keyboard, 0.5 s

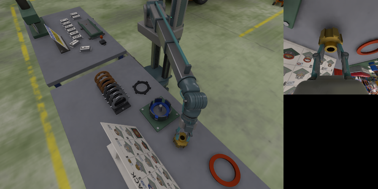R 191 661 214, -6 94 -33, 99 0 -17, 37. Base. Camera 735, -2 81 59, 100 2 0

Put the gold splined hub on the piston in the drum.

> a48 r56 w82 q3 x10
